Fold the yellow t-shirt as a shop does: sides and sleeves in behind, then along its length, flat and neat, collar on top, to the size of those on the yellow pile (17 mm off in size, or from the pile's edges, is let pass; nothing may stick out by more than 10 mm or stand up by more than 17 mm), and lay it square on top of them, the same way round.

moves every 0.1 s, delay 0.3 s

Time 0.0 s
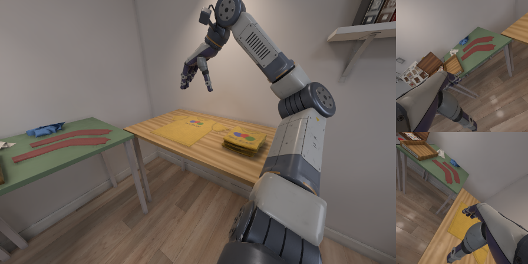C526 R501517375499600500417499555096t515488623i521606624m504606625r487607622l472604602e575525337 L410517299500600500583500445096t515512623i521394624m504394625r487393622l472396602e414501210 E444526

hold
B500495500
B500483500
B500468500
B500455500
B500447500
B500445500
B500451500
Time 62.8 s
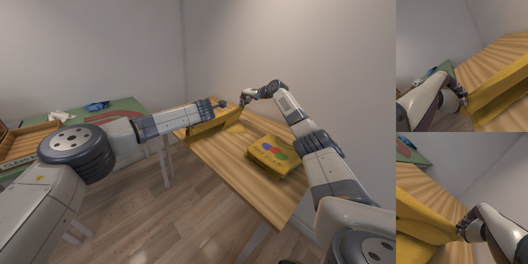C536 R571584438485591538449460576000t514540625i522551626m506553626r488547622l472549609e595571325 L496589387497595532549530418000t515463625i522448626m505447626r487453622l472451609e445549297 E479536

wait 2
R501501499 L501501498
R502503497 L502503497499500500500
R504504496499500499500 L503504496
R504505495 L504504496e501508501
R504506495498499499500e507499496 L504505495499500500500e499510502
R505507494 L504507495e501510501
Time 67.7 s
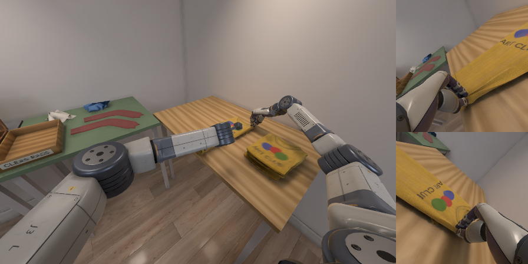C536 R587608417490598515442483580000t514540625i522551626m506553626r488547622l472549609e610576312 L510609368497598518553517417000t515463625i522448626m505448626r487453622l472451609e452561297 E479536

R501502499 L501502499
L500501499
hold
hold
hold
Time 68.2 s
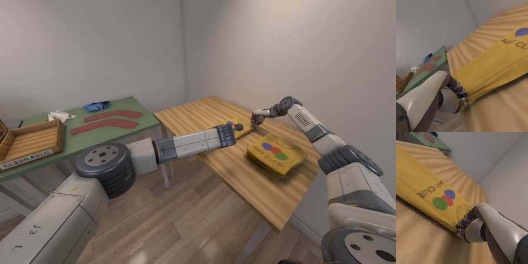C536 R587609417490599514442483579000t514540625i522551626m506553626r488547622l472549609e610577312 L511610367496598518554518418000t515463625i522448626m505448626r487453622l472451609e453561297 E479536

hold
R500500499t505535482i497481491m499491494r500502500l500502500 Lt504467483i497518491m499508495r500497500l500497500
R500499499500500501500t502514493i498496497m498502498r500508500l498509501 L501499499t502486494i499502498m499498498r500492500l499490501
R501499499t501491498i499512500m499512499r499518500l499519500 L501499498t500506499i499487501m499488500r499482501l500480500
R502499498t501484500i500516500m500512500r500519500l501520500 L502499498t500514500i498484500m500488500r500479501
R502499498t502481500i500517499m500515500l502512499 L502499498t500518501i498484499m500486500r500486500l501491499
R501498498501501500500t500489501i500509499m500507500r501507500l501506499 L502499498t500510501i499492499m500493500l501494500
R501499498t500497500i500502499 L502499498i500498499
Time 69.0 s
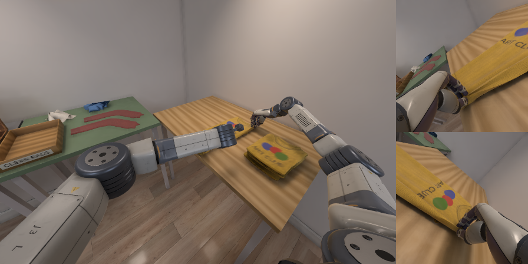C536 R588609416489598514442483579001t514540623i521556626m504557625r487556622l471558610e610577312 L511609367496598518554518418003t515461623i522443626m504442625r487444622l471441610e453561297 E479536

R502499498i500499500r500501500l500501500 L502499498t500499500i500501500
R501499498 L502499498i500501500
L501499499
hold
hold
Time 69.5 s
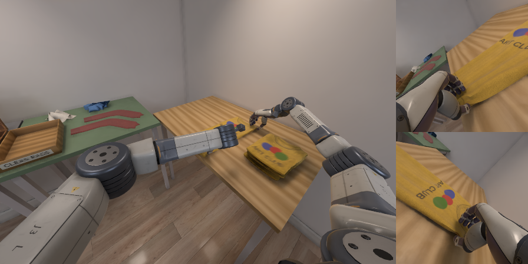C536 R589609415489598515443482580031t515524624i521570625m504570625r488570622l472572609e612576310 L512609366496598518554518418031t515476624i521430625m504430625r487431622l473428610e453561297 E479536

hold
R501497500 L500497499499501499500
R501494499 L500494499
R501490499499501499500 L500491499500500499500
R501488499 L501489498500501499500
R501485499499501499500 L501486498500502498500
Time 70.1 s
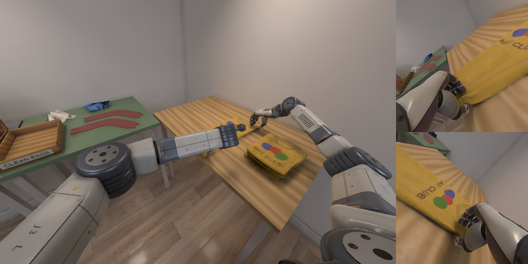C536 R589608415489598514442482580031t515524624i521569625m504570625r488570622l472572609e612576310 L512608365497598518553517417030t515475624i521430625m504430625r487431622l473428610e453561297 E479536

R500482499499501499500 L500483499499502498500
R499479500498502499500 L500480500498502499500
R499478500498503499500 L500478500498503499500e497486500
R498478499498505499500 L500477501498504499500e495483499
R498478498498506498500 L500477500498505499500
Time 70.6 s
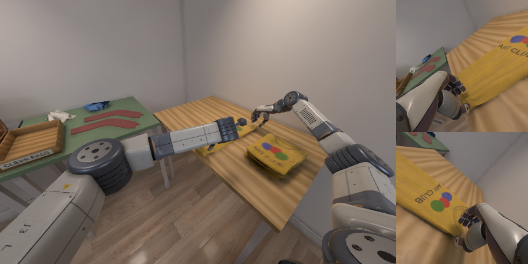C536 R589601414491599513444484581030t515524624i521569625m504570625r488570622l472572609e613574310 L513602364500598517552515416030t515475624i521430625m504430625r487431622l473428610e451558297 E479536

R498478498498507498500e500490502 L500477500497506499500e494483498
R497478499498507499500e499488503 L500477501497506499500e496478498
R497482498498506499500 L499481501498505500500e497482498
R497486499498504499500 L500486500498504500500
L500492500
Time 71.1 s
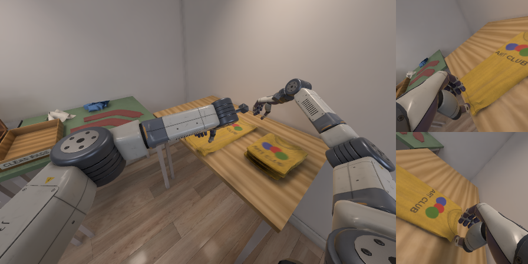C536 R588589414494599510451489586030t515524624i521569625m504570625r488570622l472572609e612569312 L513589364502599513545510411030t515475624i521430625m504430625r487431622l473428610e449550297 E479536

R500498500500501500500
hold
hold
R497499497500502500500t500496500i500504500m500504500r500504500l500504500 L499500501500502500500t500504500i500496500m500496500r500496500l500496500
R494499494500504500500 L497499503500503500500
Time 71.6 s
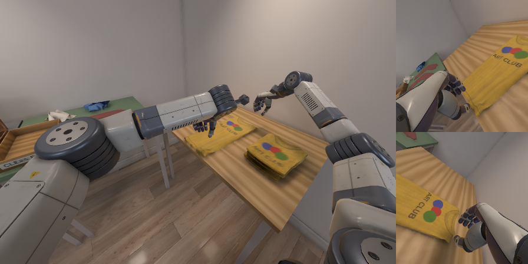C536 R588583413496600508456491590030t515524624i521569625m504570625r488570622l472572609e611567313 L513583364503599510540508409030t515475624i521430625m504430625r487431622l473428610e448545296 E479536

R492498491500506500500 L496498504501504500500i500497500m500497500
R491497489500508501500 L496497503501506500500
R489496486500509501500 L496496504501507500500
R488496485500510501500 L495496505501507501500
R487496484499511501500 L494496506501508501500e490497499
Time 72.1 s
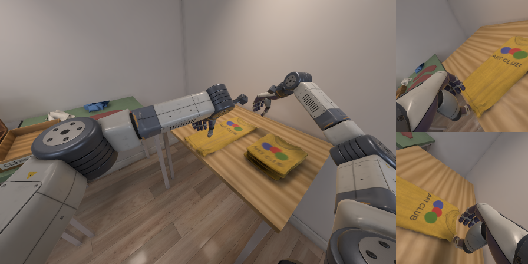C536 R586583411497600508461491592038t515521624i521573625m504574625r488574622l472575609e614567311 L512583365504599510537508407037t515479624i521427625m504427625r487427622l473424610e446545296 E479536

R486496483499512501500 L494496506501509500500e487494498
R486496483500512501500 L493496506502509500500e487493498
R485496482500512501500 L494496505502508500500e487493497
R486496482500512502500 L494495506501508500500e488495497
R486496483499512502500 L494495506501509500500
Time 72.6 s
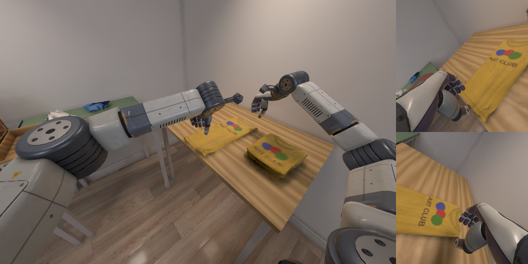C536 R579581403496600508480491598038t515520624i521573625m504574625r488574622l472576609e618566306 L509581368504599511523510403038t515479624i521427625m504427625r487427622l473424610e441544296 E479536

R487496484499511501500 L494497506501508500500
R486496485500511501500 L494497506501508500500
R488496487500510501500 L495497505501507500500
R490497488499508501500 L495497504501506500500
R492497490499506500500 L497498503501505500500
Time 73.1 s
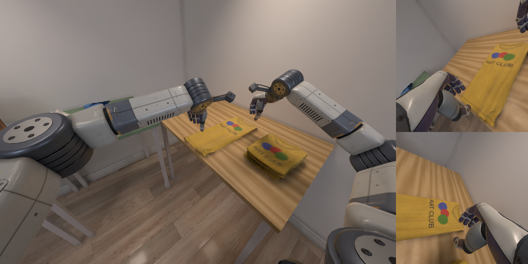C536 R572579394496600509502491600038t515520624i521573625m504574625r488574622l472576609e620565304 L506579371506599513508513401038t515479624i521427625m504427625r487427622l473424610e435542295 E479536

R493498492500505500500 L497498503501504500500
R496499496500503500500
hold
hold
hold
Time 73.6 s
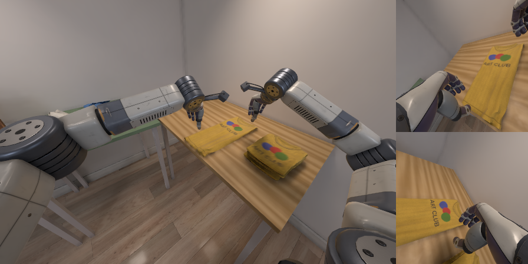C536 R566577388496599510516491598038t515520624i521573625m504574625r488574622l472576609e619565305 L504577373507599514497514401038t515479624i521427625m504427625r487427622l473424610e431543295 E479536

R499500500 L499500500
R497500501 L498500500 B500500498
R496500501 L497500500 B500500497
R496500502500499500500 L496500500500499500500 B500500496
R494500502 L494500500 B500500495
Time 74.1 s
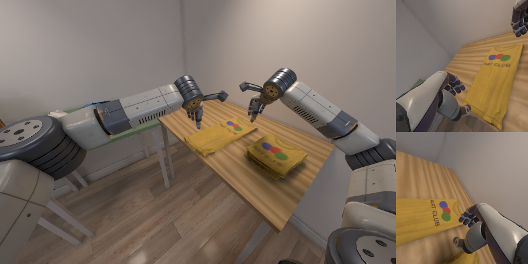C536 R566577387496600509517491598038t515520624i521573625m504574625r488574622l472576609e619565305 L504577374507599514497514401038t515479624i521427625m504427625r487427622l473424610e431543295 E479536

R492500502500498500500 L493500500500498500500 B500500494
R491500503 L492500500 B500500493
R490500504500498500500 L491500499499498500500 B500500492
R489500504 L489500499499498500500 B500500491
R488500504500498500500 L488500499500498500500 B500500490
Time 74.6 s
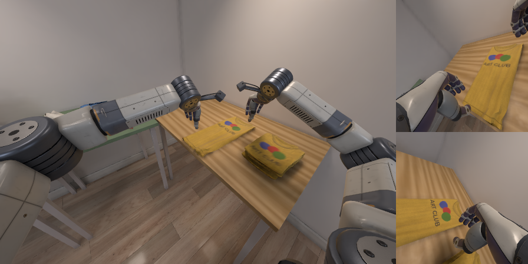C536 R563577388496600509515491598038t515520624i521573625m504574625r488574622l472576609e617566308 L501577374507599514498514401038t515479624i521427625m504427625r487427622l473424610e429543294 E479536

R485500504500498500500 L487500500500498500500 B500500489
R484500504500497500500 L486500499500497500500 B500500488
R483500505500497500500e491499509 L485500499500497500500e489496496 B500500486
R483501505500497500500 L484500498500497500500 B500500485
R481500504500497501500 L484500498500497500500 B500500485
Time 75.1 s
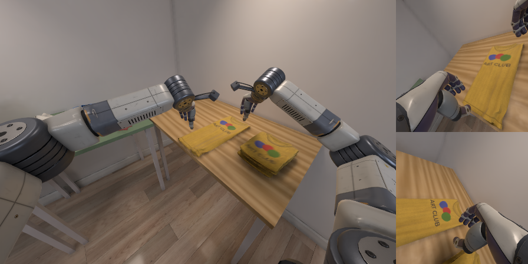C536 R557577390496600509512492599038t515520624i521573625m504574625r488574622l472576609e613567312 L495577373507599514502514401038t515479624i521427625m504427625r487427622l473424610e425543293 E479536

R479500505500497500500 L482500498500497500500 B500500484
R478500505500497500500 L480500498500497500500 B500500483
R478500505500496500500 L479500497500496500500 B500500483
R477500504500496500500 L480500496500496500500 B500500482
R475500504500496500500 L479500496500496500500 B500500481
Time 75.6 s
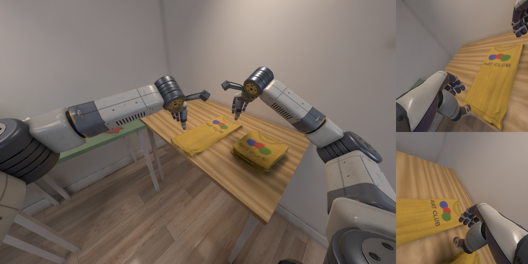C536 R547577393495600509507492599038t515520624i521573625m504574625r488574622l472576609e606568317 L487577372506599514507514401038t515479624i521427625m504427625r487427622l473424610e419543291 E479536

R474500504500496500500 L478500496500496500500 B500500480
R473500504500496500500 L477500496500496500500e485497492 B500500480
R473500504500496500500 L477500495500496500500 B500500479
R472500504500495500500 L476500494500496500500 B500500478
R471500503500495500500 L476500493500495500500 B500500477
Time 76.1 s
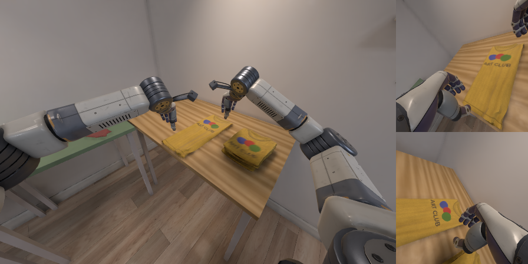C536 R534577395495600508499492600038t515520624i521573625m504574625r488574622l472576609e598569323 L476577371505599515514514402038t515479624i521427625m504427625r487427622l473424610e411543288 E479536

R470501502500495500500 L475500493500495500500 B500500477
R470501502500495500500 L475500492499495500500 B500500477
R469500502500495501500 L474500492499495500500 B500500477
R468499501501495501500 L474500492500495500500e483498487 B500500476
R468500500501495500500 L474500491500495500500e484497487 B500500476
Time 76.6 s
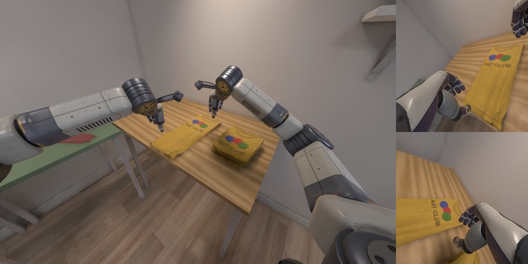C536 R519577397494600507491492599038t515520624i521573625m504574625r488574622l472576609e587569329 L463577367504599516523514404038t515479624i521427625m504427625r487427622l473424610e402543283 E479536

R469500499500495500500 L474499490500495500500e484497486 B500500475
R468500499500495500500e478495506 L474500489500495500500e484501486 B500500475
R467500499500495500500 L474500489500495500500e484502486 B500500475
R467500498500495500500 L474500489500495500500e485502486 B500500475
R468501497500495500500 L474500488500495501500e485499484 B500500475
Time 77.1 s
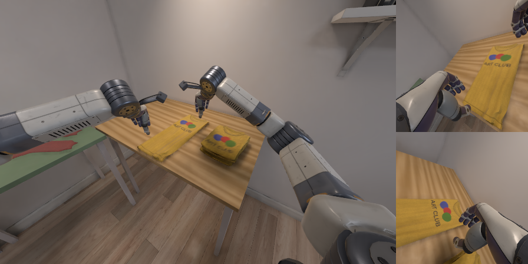C536 R502577397493600507482492598038t515520624i521573625m504574625r488574622l472576609e575569333 L449577363502599516531514406038t515479624i521427625m504427625r487427622l473424610e393542276 E479536

R468500497500495500500 L474500487500495500500 B500500475
R468499496500495500500 L476500487499495500500 B500500475
R468500495500495500500 L476500487499495500500 B500500475
R468501494500495500500 L476500486500495500500 B500500475
R468500494500495501500 L476500486500495500500 B500500476
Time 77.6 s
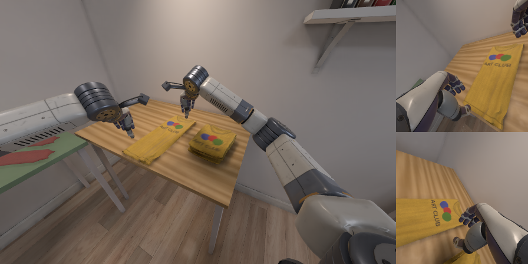C536 R485577396493600506473492596038t515520624i521573625m504574625r488574622l472576609e563567336 L435577357501599516540514409038t515479624i521427625m504427625r487427622l473424610e385543268 E479536

R468499494500495501500 L476500486500495500500 B500500476
R470500493500495500500 L477501485500495500500 B500500476
R470500493500495500500 L478501485500495500500e489499482 B500500476
R471500492500495500500 L479500485500495500500 B500500477
R471500492500495500500 L479499485500495500500 B500500477
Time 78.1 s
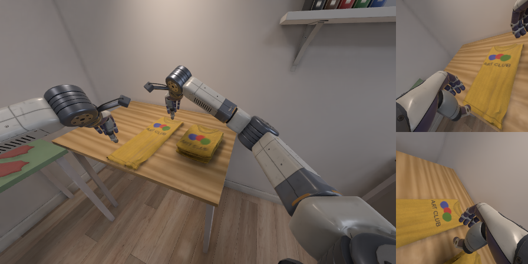C536 R468577393492600506464492593038t515520624i521573625m504574625r488574622l472576609e550566336 L422577349499599516548514414038t515479624i521427625m504427625r487427622l473424610e378544259 E479536

R472500492501495500500 L479500484500495500500 B500500477
R473500492501496500500e482494497 L480500485499495500500 B500500478
R473500491500496500500 L481500485499496500500 B500500479
R474500490500496500500 L482500485500496500500 B500500479
R475501490500496500500 L483500485500496500500 B500500480
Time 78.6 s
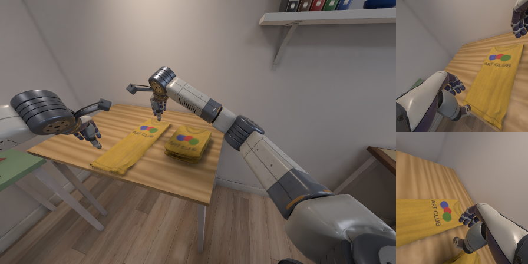C536 R453577389492600505455492589038t515520624i521573625m504574625r488574622l472576609e538564335 L411577341498599516556514418038t515479624i521427625m504427625r487427622l473424610e372545249 E479536

R477500491500496500500 L484500486500496500500 B500500481
R478500491500496500500 L485500486500496500500e495498484 B500500481
R478500491500496500500 L485500486500496500500 B500500482
R480500491500496501500 L486500487500497500500 B500500483
R481500491500497501500 L487500487500497500500 B500500484
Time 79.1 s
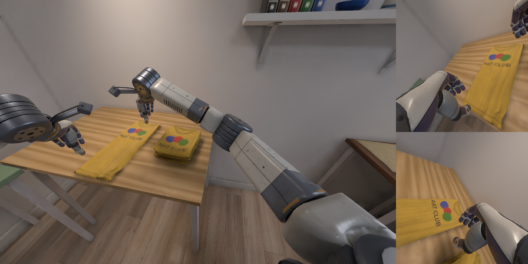C536 R439577384492600504449492586038t515520624i521573625m504574625r488574622l472576609e528562333 L401577333497599515562514423038t515479624i521427625m504427625r487427622l473424610e368546241 E479536

R482500492500497500500 L488500488500497500500 B500500485
R483500492500497500500 L489500488500497500500 B500500486
R484500492500497500500 L489500489500497500500 B500500486
R486500493 L490500490500497500500 B500500487
R487500493500498500500 L491500491 B500500488
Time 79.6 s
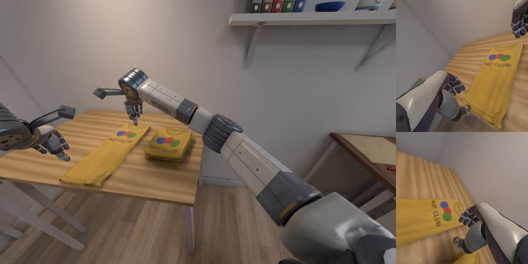C536 R428577380491599504443492582038t515520624i521573625m504574625r488574622l472576609e520560330 L394577326496599515567514427038t515479624i521427625m504427625r487427622l473424610e366547232 E479536

R488500494500498500500 L492500491499498500500 B500500490
R489499494500498500500 L493500492500498500500 B500500491
R490499495500498500500 L494500493500498500500 B500500491
R492500495500498500500 L495501494500498500500 B500500492
R493501496 L496500494 B500500494
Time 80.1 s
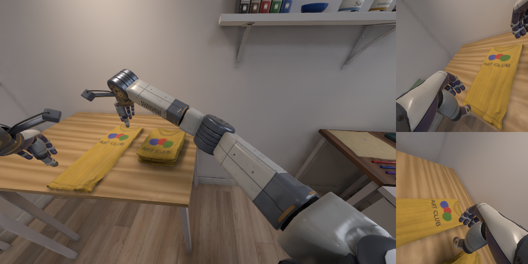C536 R421577376491600503440492579038t515520624i521573625m504574625r488574622l472576609e514559327 L389577321495599515570514430038t515479624i521427625m504427625r487427622l473424610e364548227 E479536

R494500497500499500500 L496500495500499500500 B500500495
R495500497 L496500496 B500500496
R497500498 B500500497
R498500499 L499500499
hold
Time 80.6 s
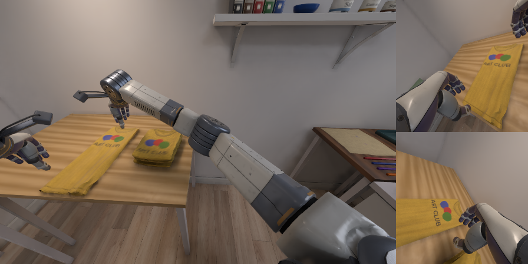C536 R417577374491600503438492578038t515520624i521573625m504574625r488574622l472576609e510558325 L386577318495599515572514432038t515479624i521427625m504427625r487427622l473424610e364549223 E479536

R499500500 L500500499500499500500
hold
L500500500
hold
hold
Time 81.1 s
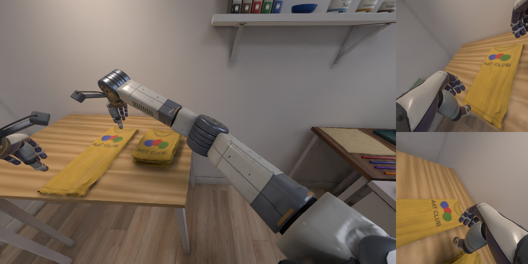C536 R416577373491600503437492578038t515520624i521573625m504574625r488574622l472576609e509558324 L385577317495599515573514433038t515479624i521427625m504427625r487427622l473424610e364549222 E479536

E507501
E529504
E560509
E588513
E598515
E587513
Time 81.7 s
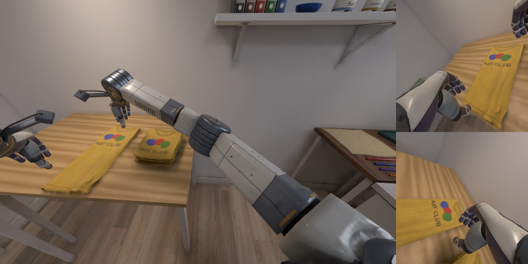C536 R421577376491600503440492580038t515520624i521573625m504574625r488574622l472576609e512558324 L388577321495599515570514430038t515479624i521427625m504427625r487427622l473424610e364549227 E481536

E558509
hold
hold
hold
hold
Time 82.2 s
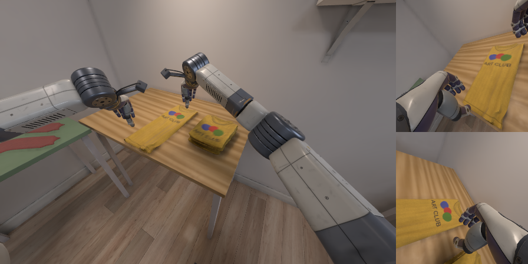C540 R493575397493600507480492598038t515520624i521573625m504574625r488574622l472576609e553556311 L440575361502599515534514407038t515479624i521427625m504427625r487427622l473424610e377547287 E507540

hold
hold
R499500500500502501500 L500500505500503499500
R498500499500503502500e502498501 L500500511499506498500
R497501499500505503500e504497500 L499501516499509498500e499499498
R497501499500506503500 L499501519500510498500e500504500
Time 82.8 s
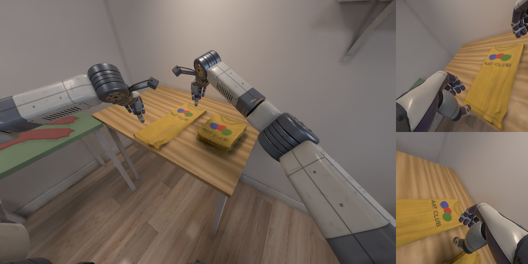C540 R500575397493600507485492598038t515520624i521573625m504574625r488574622l472576609e556556309 L445575364503599515529514405038t515479624i521427625m504427625r487427622l473424610e380547293 E509540

R497502498500506503500e503498500 L499501521500512497500e500505500
R496502498500507503500 L500502523499513496500e500505501
R496503499500508504500e502498500 L500503524499514496500e502504503
R495505499500508504500e501500499 L500505526499514497500
R495506499500508504500e501499499 L500506527499515497500
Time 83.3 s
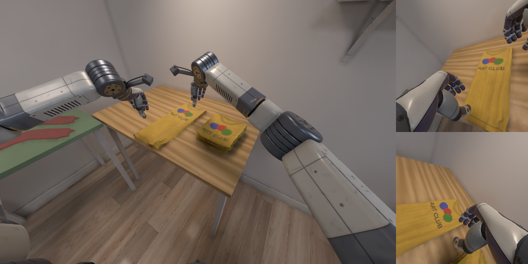C540 R498576397489599508495491599038t515520624i521573625m504574625r488574622l472576609e558555309 L446576373510599512512511401038t515479624i521427625m504427625r487427622l473424610e379548292 E509540

R494507498500508504500e500498500 L501507527499515497500
R494507499500508504500e498500500 L502508527499515497500
R494508499500507503500e497499500 L503508526499514497500
R493511499500507503500e495498501 L503509526500514497500
R493511499500507502500e494500500 L504510525501513498500
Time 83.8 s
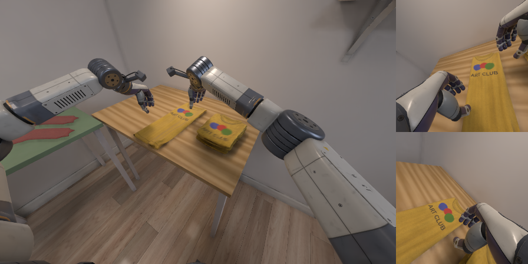C540 R495578396483598511510491599038t515520624i521573625m504574625r488574622l472576609e558554309 L446578387518598506486508401038t515479624i521427625m504427625r487427622l473424610e382550296 E509540

R493511499499507502500e492499500 L505511523501513499500
R493510499499506501500e491497500 L507511521500512499500
R493511500499505501500e490497500 L508511519500511499500
R492513499499505501500e489497500 L508514518501511500500
R492515500499505500500e490495498 L507515517501510501500
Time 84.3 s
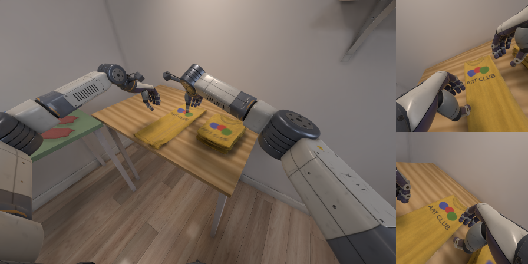C540 R491584396480597512524493597038t515520624i521573625m504574625r488574622l472576609e556554308 L449584400522598500462508408038t515479624i521427625m504427625r487427622l473424610e390553305 E509540

R493515500500504500500e490496500 L507516516500509501500
R493517500500504500500e488502500 L507517514499508502500
R494518501499504500500e486507499 L507518513499507502500
R493518501499503500500 L507516512500506502500
R494517500499502499500 L505516510500505502500
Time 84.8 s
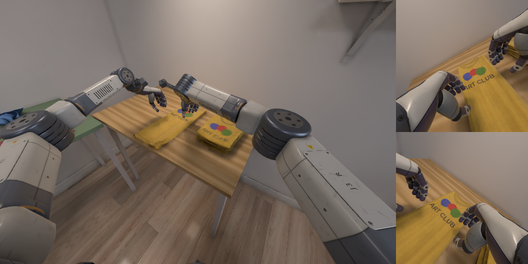C540 R487592396480597513532494595038t515520624i521573625m504574625r488574622l472576609e550552308 L453592409521598495445508417038t515479624i521427625m504427625r487427622l473424610e402557314 E509540

R494514500499502499500 L505514509499505502500
R495513500 L505514507499504502500
R496512501500501500500 L504512506500503502500
R497510501 L503510505500502502500
L502505503
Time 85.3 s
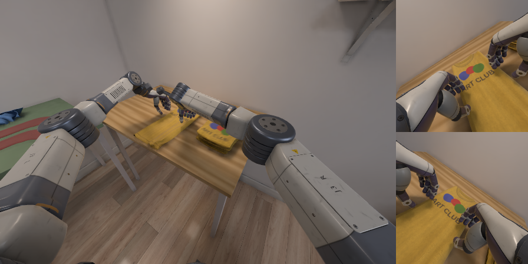C540 R484600396482598512536495593038t515520624i521573625m504574625r488574622l472576609e544556307 L456600414517598492436505423038t515479624i521427625m504427625r487427622l473424610e415559321 E509540

hold
R500500500
hold
R500501500
R500503500 L500502501
R500505500 L500505500
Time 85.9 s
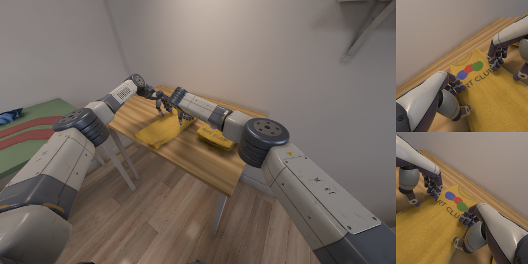C540 R483603396482598512537495593038t515520624i521573625m504574625r488574622l472576609e541558307 L457603416515598491435503424038t515479624i521427625m504427625r487427622l473424610e421560323 E509540

R500506500499500499500 L500506500
R500506500 L499506500
R500505499 L500506500
R501505500 L500506500
R501505500 L500506501
